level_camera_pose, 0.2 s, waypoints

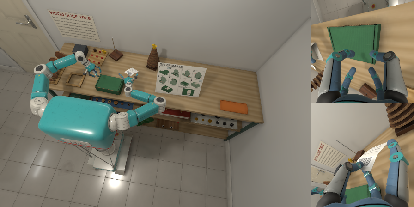R -179 1207 885, -9 19 98, -3 98 -20, 0, tips 0 -5 122, 76 0 121, 0 4 123, -83 0 119. L -462 1219 885, 40 91 -11, -79 29 -53, 50, tips 0 32 123, 32 0 123, 0 -31 123, -32 0 123. Base. Camera 2176, 4 90 44, 100 -5 0
R455802471491519598497598480000t500500500i500500500m500500500r500500500 L385805471540591489421529447050t500500500i500500500m500500500r500500500 B500500500

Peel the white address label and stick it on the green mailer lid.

R451802470488519597497598480000t500510494m500484489r498500498 L384805471540591489420529447050
